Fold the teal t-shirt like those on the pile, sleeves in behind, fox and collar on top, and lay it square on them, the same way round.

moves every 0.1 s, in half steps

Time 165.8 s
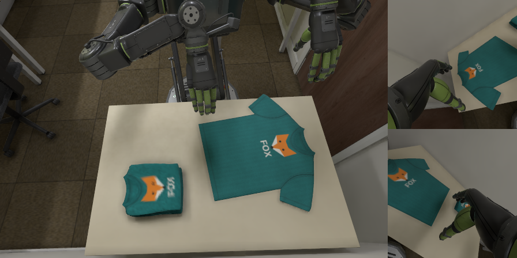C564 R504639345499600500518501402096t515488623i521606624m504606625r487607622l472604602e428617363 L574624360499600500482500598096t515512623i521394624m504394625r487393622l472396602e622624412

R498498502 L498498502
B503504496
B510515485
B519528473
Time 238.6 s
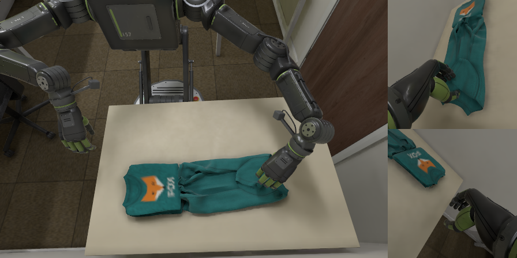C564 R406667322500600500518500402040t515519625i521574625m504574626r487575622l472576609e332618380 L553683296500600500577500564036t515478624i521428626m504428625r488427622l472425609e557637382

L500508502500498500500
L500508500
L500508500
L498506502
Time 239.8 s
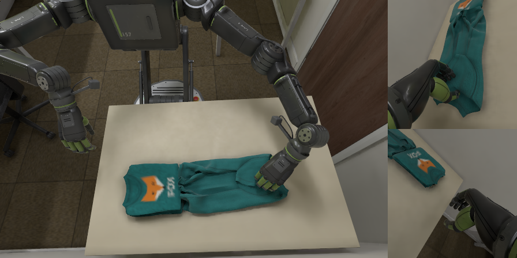C564 R406667322500600500518500402040t515519625i521574625m504574626r487575622l472576609e332618380 L553690296500600500576500565036t515478624i521428626m504428625r488427622l472425609e556640381

L500508502
L498496502
Li499500500
hold
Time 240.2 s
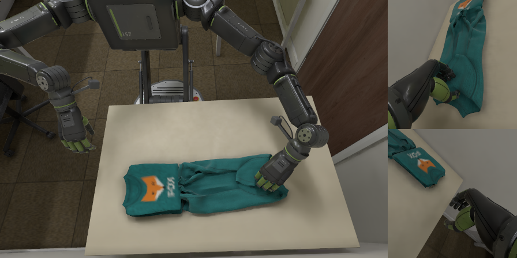C564 R406667322500600500518500402040t515519625i521574625m504574626r487575622l472576609e332618380 L553690296500600500576500565035t515478624i521428625m504428625r488427622l472425609e556640381

hold
Li500499500
L500498502
hold
L500500502
L504500504
L508500508500498500500
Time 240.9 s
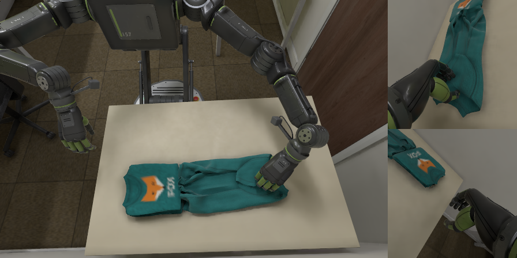C564 R406667322500600500518500402040t515519625i521574625m504574626r487575622l472576609e332618380 L554690296500600500576500565036t515478624i521427625m504428625r488427622l472425609e556640381

L514502512
L520502515500498500500
L521502517
L523502517502496498500i501501500
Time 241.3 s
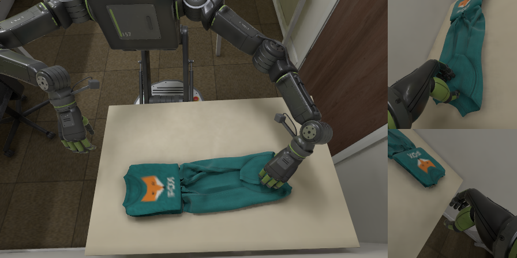C564 R406667322500600500518500402040t515519625i521574625m504574626r487575622l472576609e332618380 L557690298499600499575501566036t515478624i521427625m504427625r488427622l472425609e558640384

L523502517
L523502517500498500500
L523502519500498500500
L523502519502496498500
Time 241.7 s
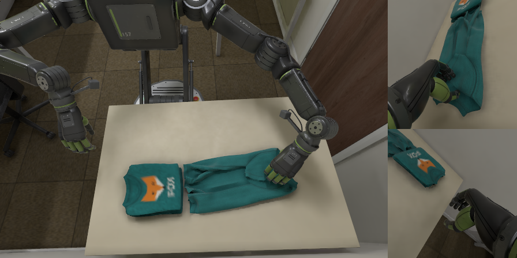C564 R406667322500600500518500402040t515519625i521574625m504574626r487575622l472576609e332618380 L563690302499600499573501568036t515478624i522427625m504427625r488427622l472425609e560640387

L523502519
L525504517500498500500i499502499
L525504517500496500500
L523502519i499502500
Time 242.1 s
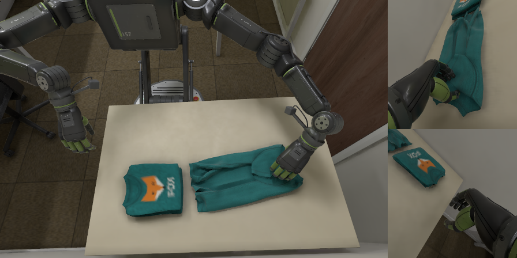C564 R406667322500600500518500402040t515519625i521574625m504574626r487575622l472576609e332618380 L568690305499600499572501570035t515478624i521428625m504428625r488427622l472425609e562640389

L523502519502498498500
L523502519502498498500
L523502519502498498500i500501500
L523504519502496500500m499501501
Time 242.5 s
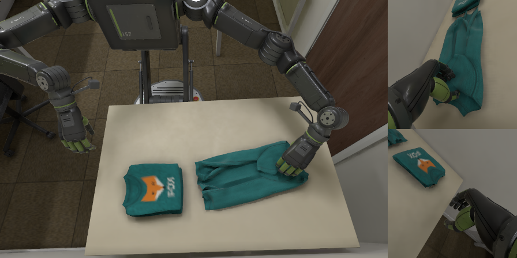C564 R406667322500600500518500402040t515519625i521574625m504574626r487575622l472576609e332618380 L573690308500600500571500571035t515478624i521428625m504428625r488427622l472425609e563640391

L523504517
L523502517500498498500
L523502519500498498500
L523504517502496498500i501500500
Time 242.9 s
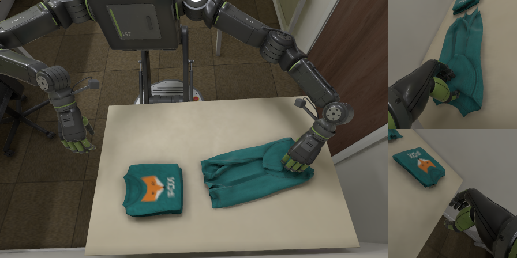C564 R406667322500600500518500402040t515519625i521574625m504574626r487575622l472576609e332618380 L578690311499600499569501572035t515478624i521428625m503428626r488427622l472425609e565639394

L520502515m501500500
L514502512m501499500
L510504510
hold
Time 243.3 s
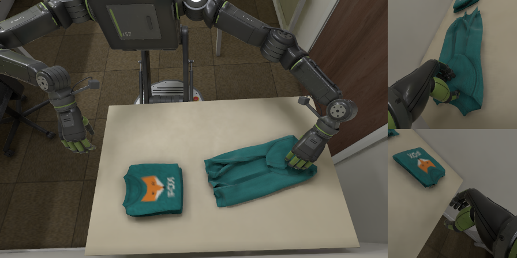C564 R406667322500600500518500402040t515519625i521574625m504574626r487575622l472576609e332618380 L581690313500600499568501573036t515478624i522428625m504428625r488427622l472425609e565639394

hold
Li499500500
hold
L500502504
L500496504
L500486502i500501500
L498466500
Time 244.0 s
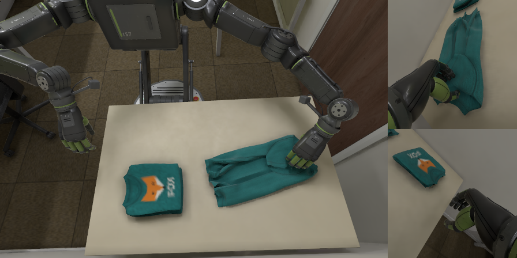C564 R406667322500600500518500402040t515519625i521574625m504574626r487575622l472576609e332618380 L582689314500600500568500573036t515478624i521427625m504427625r488427622l472425609e566638394

L492446500500498500500t500501500
L484440497i500499500
L478444495500498500500r500499500l500499500
L462450489500498500500t500501500
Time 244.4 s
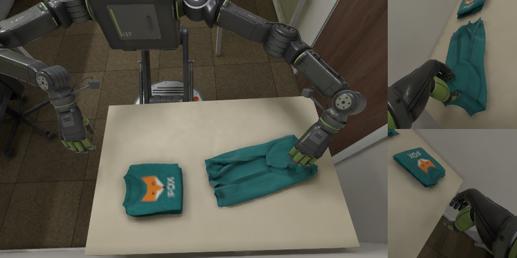C564 R406667322500600500518500402040t515519625i521574625m504574626r487575622l472576609e332618380 L579678313500600500567500574037t515479624i521427625m504427626r487427622l472425609e567635396

L447458482500496500500t500501500i500499500m500499500r500499500l500499500
L431464476500496500500r500499500
L421468473500496500500t500501500i500499500r500499500l500499500
L415476471m500499500
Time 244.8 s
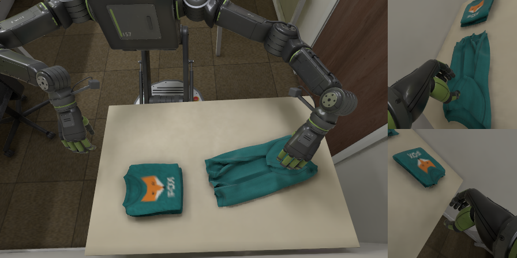C564 R406667322500600500518500402040t515519625i521574625m504574626r487575622l472576609e332618380 L565670308500600501565499576038t515480624i521426625m504426626r487426622l472424610e567634395

L415482471500496500500t500501500i500499500m500499500r500499500l500499500e491496484
L419488473
L425494476498496500500t500502500i500499500m500499500r500499500l500499500
L427498476498494500500
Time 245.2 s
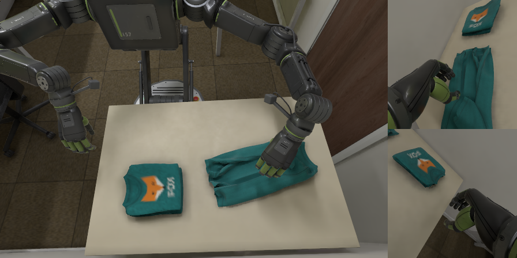C564 R406667322500600500518500402040t515519625i521574625m504574626r487575622l472576609e332618380 L547668301500600501563499578040t515481624i521425625m504425626r487425622l472423610e564634391

L429498474500494500500i500499500m500499500r500499500l500498500
L427496474500494500500
L427498474500494500500i500499500m500499500r500499500
L433498476500494500500
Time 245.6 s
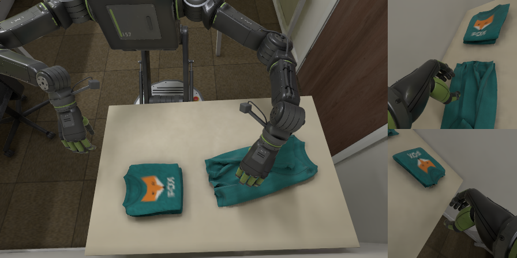C564 R406667322500600500518500402040t515519625i521574625m504574626r487575622l472576609e332618380 L532668295500600501559499581043t515482624i521424625m504424626r487424622l472421610e560635385

L439496478498496500500
L454496485498498500500
L472498491500498500500
L486498498
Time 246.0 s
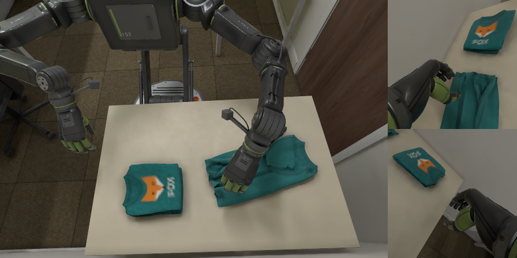C564 R406667322500600500518500402040t515519625i521574625m504574626r487575622l472576609e332618380 L522668291500600501557499582043t515482624i521424625m504424626r487424622l472421610e555636380

hold
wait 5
L500498502
hold
hold
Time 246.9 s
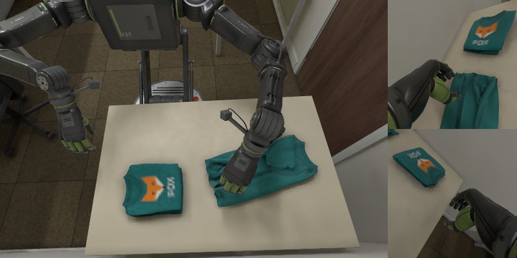C564 R406667322500600500518500402040t515519625i521574625m504574626r487575622l472576609e332618380 L521668291500600501557499582043t515482624i521424625m504424626r487424622l472421610e555636380

L496498508498496500500m500501500l501501500
L491498516498492500500r500503500l501503500e514494512
L485498526500486500500t501492499i500504499m500503499
L479498535500480500500t500496500i500505500m500505500r500505500l500503500
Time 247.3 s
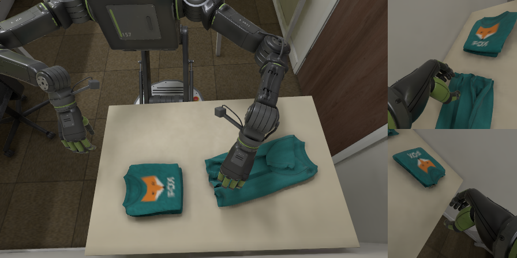C564 R406667322500600500518500402040t515519625i521574625m504574626r487575622l472576609e332618380 L519668294500600500550500587037t515478624i521426625m504426625r487426622l473424610e558635383

L475504545500474500500t500496500m500505500r500504500l500503500
L474506547500470500500t500498500i500504500m500505500r500505500l500503500
L475508545498470500500t500497500i500504500m500505500r500505500l500504500
L475510543498470500500t500497500i500504500m500505500r500505500l500504500
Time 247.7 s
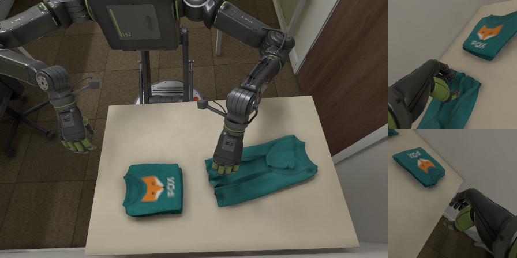C564 R406667322500600500518500402040t515519625i521574625m504574626r487575622l472576609e332618380 L513671304500600499529500596028t515475624i521431625m504433625r487432622l473428610e563636389

L475512539500470502500t500497500i500504500m500505500r500505500l500504500
L479514537500470502500t500497500i500504500m500505500r500505500l500505500
L481516535500472500500t500497500i500504500m500504500l500505500
L481520531500474500500t500497500i500504500l500505500
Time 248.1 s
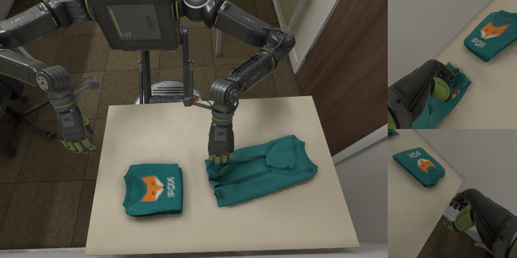C564 R406667322500600500518500402040t515519625i521574625m504574626r487575622l472576609e332618380 L509674312500600499507501600020t515472624i521436625m504438625r487438622l473434610e564637392

L481530529500476500500t500497500i500504500r500501500
L483536529500480500500t500496500m500501500r500501500l500502500
L485538524500482500500t500496500
L489536516502482500500t500495499i500503499m500502499
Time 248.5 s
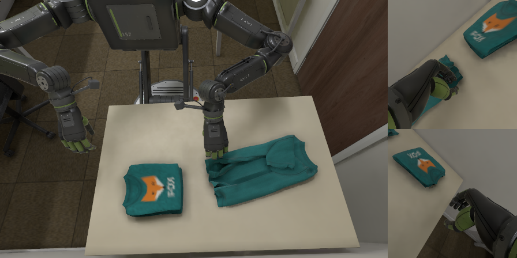C564 R406667322500600500518500402040t515519625i521574625m504574626r487575622l472576609e332618380 L506683317500600499492501600013t515468624i521440625m504439625r487439622l472437610e564640392

L494532502502484500500t501487496i500508498m500504498
L498524490500486498500t500497500i500501500m500501500
L501516480500490498500t501493498i500503499m500502500
L505508474500494500500t499507502i500495501m500498501
